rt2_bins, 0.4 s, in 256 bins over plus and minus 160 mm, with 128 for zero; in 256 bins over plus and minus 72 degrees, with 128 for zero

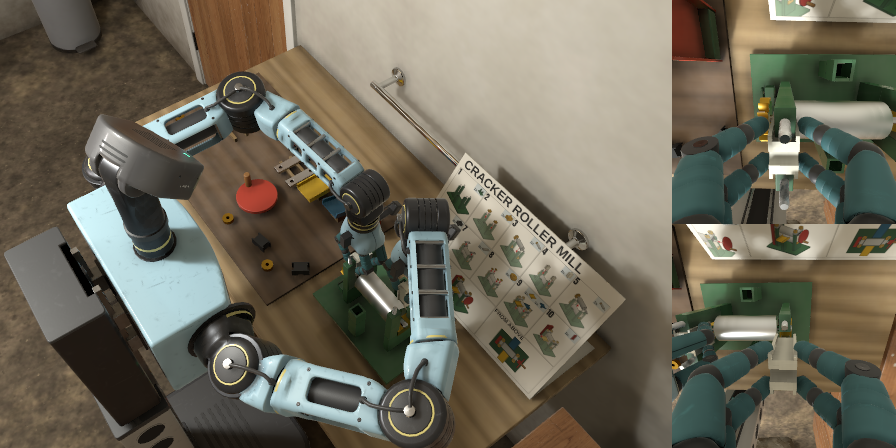R 413 -231 1056, 0 3 -100, 1 -100 -3, 17, tips 19 -17 130, 19 16 130, -19 16 130, -19 -17 130. L 407 -89 972, 0 1 -100, 1 -100 -1, 24, tips 19 19 130, 19 -21 131, -19 -19 129, -19 18 129. Base. Camera -42 -641 2119, 33 47 -82, 81 -58 -1

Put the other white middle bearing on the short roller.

0 128 128 128 128 128 128 251 128 128 128 128 128 128 128 128 128 128 128 128 127 128 115 128 128 128 199 128 128 128 128 128 128 128 129 128 128 127 127 128 128 128
